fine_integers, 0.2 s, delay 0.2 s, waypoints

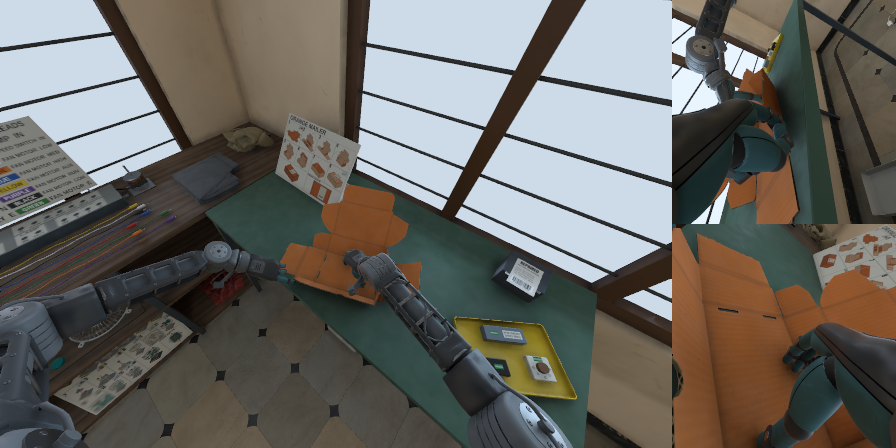R 593 146 16, 10 -6 -99, 57 82 1, 84, tips 15 -3 124, 21 98 125, 4 94 125, -12 95 121. L 477 367 21, 52 -14 -84, -7 98 -20, 0, tips 33 -78 94, 29 -110 121, 5 -40 64, -10 -38 59. Base. Camera 229 35 725, 58 29 -76, 45 -89 0
59315,14649,1615,9049,28914,-401,8409,1453,-301,12389,2144,9785,12478,409,9429,12509,-1225,9528,12119,47727,36733,2070,-1712,25866,-2407,0,3292,-7793,9425,2901,-10957,12147,531,-4014,6428,-989,-3773,5880,0,0,0

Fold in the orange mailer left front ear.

59189,14354,467,8991,28941,-462,6806,1651,880,12590,2145,9328,12560,440,9397,12528,-1231,9551,12121,49963,36745,3070,-1714,25874,-2409,0,3204,-7869,9554,2896,-10940,12153,530,-4016,6418,-987,-3775,5871,-51,8,0
